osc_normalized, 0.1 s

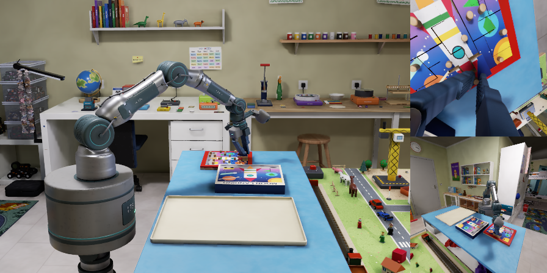R 573 543 854, 18 22 -96, 63 73 28, 10. Base. Camera 754 -1665 1475, -16 96 -24, 99 17 -1

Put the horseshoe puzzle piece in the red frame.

[-0.001, 0.000, -0.006, 0.000, 0.000, 0.000, 0.80, 0.000, 0.000, 0.000]
